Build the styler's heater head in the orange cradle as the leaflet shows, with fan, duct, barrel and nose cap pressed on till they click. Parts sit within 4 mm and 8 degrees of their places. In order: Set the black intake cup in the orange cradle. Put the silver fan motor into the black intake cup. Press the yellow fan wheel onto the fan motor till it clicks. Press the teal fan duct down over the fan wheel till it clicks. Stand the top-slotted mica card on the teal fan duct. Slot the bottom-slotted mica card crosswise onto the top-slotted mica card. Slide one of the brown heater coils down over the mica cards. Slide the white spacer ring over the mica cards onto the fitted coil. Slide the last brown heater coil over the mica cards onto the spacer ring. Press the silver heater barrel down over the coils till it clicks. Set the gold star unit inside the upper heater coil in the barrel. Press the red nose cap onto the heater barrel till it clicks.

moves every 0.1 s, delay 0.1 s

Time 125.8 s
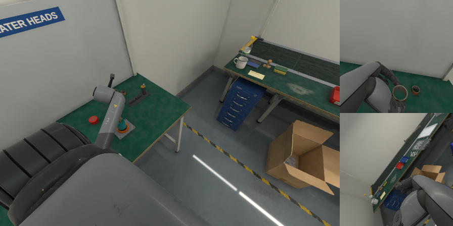C552 R628568277473519594592534519096t517487622i529606623m506607625r482607621e584597160 L419641398528575560594490468018t516478623i525432625m506455563r486457556e435619272 E535552

B438500499
B443500499
B448500499
Lt506476494i498523492 B454500499
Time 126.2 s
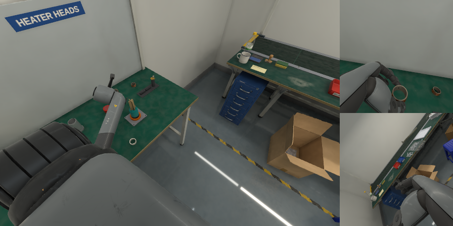C552 R628568277473519594592533519096t517487622i529606623m506607625r482607621e584597160 L419641398528575560594490468018t516478623i525432625m506455563r486457556e435619273 E535552

B460500499
B467500499
B475500500
B483500500
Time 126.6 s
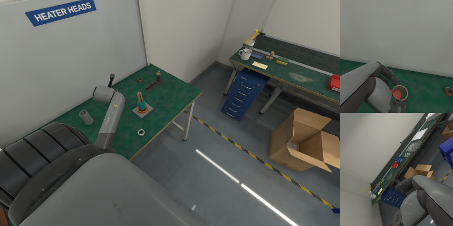C552 R629568277473519594592533519096t517487622i529606623m506607625r482607621e584597160 L419641398528575560594490468018t517478624i525432625m506455563r486457556e435619273 E535552

L501501502 B491500500
hold
hold
hold
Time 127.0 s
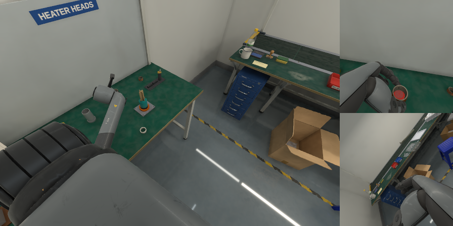C552 R628568277473519594592534519096t517487622i529606623m506607625r482607621e584597159 L419641398528575560594490468018t517478624i525432625m506455563r486457556e434619272 E535552

hold
hold
hold
hold
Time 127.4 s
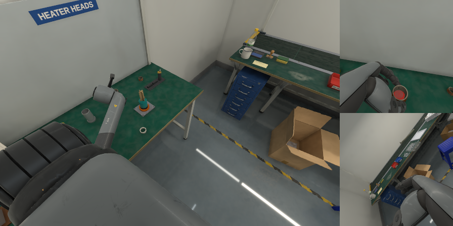C552 R628568277473519594592534519096t517487622i529606623m506607625r482607621e584597160 L419641398528575560594490468018t517478624i525432625m506455563r486457556e435619272 E535552

hold
hold
hold
L509496497500505500500
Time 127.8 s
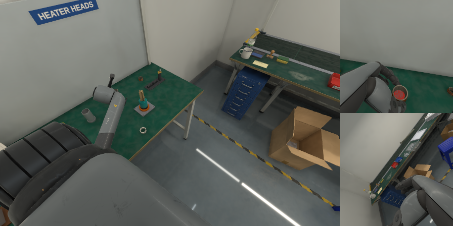C552 R628568277473519594592534519096t517487622i529606623m506607625r482607621e584597159 L419641398528575560594490468018t517478624i525432625m506455563r486457556e434619272 E535552

L519493494500512500500
L528490491500517500500
L533487489500520500500
L536487488500522500500e480492488
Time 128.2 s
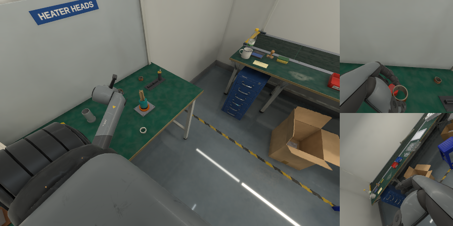C552 R628568277473519594592534519096t517487622i529606623m506607625r482607621e584597159 L430637394541575552585490448018t517478624i525432625m506455563r486457556e430618267 E535552

L535488489500521500500e478490491
L529490491500518500500
L521492494500513500500
L511496497500507499500t503476493
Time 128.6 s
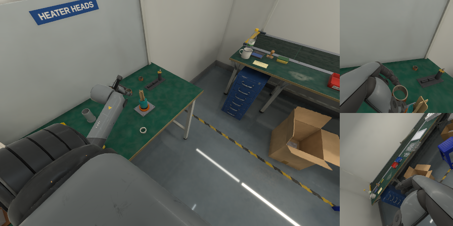C552 R628568277473519594592534519096t517487622i529606623m506607625r482607621e584597159 L443633390552575540568491428018t517478624i525432625m506455563r486457556e423614265 E535552

hold
hold
L512501509499500500500
L524503517
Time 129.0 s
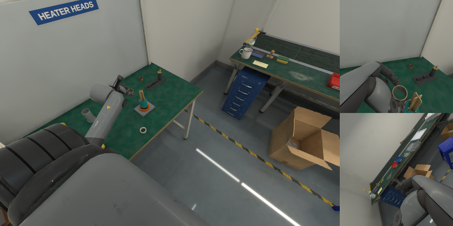C552 R628568277473519594592534519096t517487622i529606623m506607625r482607621e584597160 L446632391554575539567490426017t516477623i525432625m506455563r486457556e424615267 E535552

L528504520499500500500
L525506517498500500500t506477494
L516507510
L505508503
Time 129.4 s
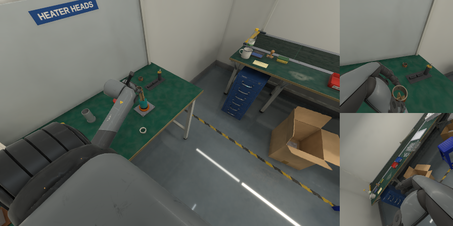C553 R628568277473520594592534519096t517487622i529606623m506607625r482607621e583597159 L456635398554576537567489426018t517478623i525432625m506455563r486457556e429617275 E535552

L500508500
L499506500
L500503500
hold
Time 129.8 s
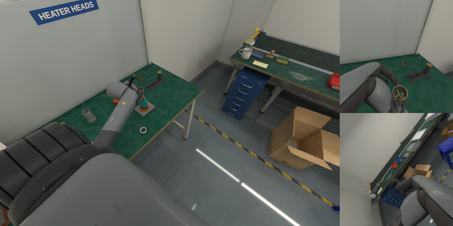C552 R628568277473519594592534519096t517487622i529606623m506607625r482607621e584597159 L456637398554576537567489426018t517478623i525432625m506455563r486457556e430617275 E535552

hold
hold
L499507500
L500514500
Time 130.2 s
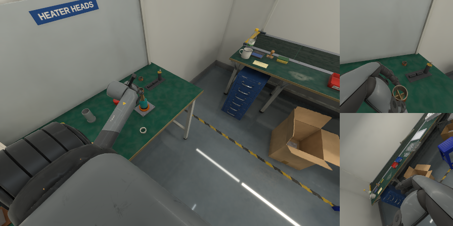C552 R628568277473519594592534519096t517487622i529606623m506607625r482607621e584597159 L456639398554576537567489426018t517478623i525432625m506455563r486457556e430617275 E535552

L500517500
L500517500
L500517500e501501497
L500516500e501501498
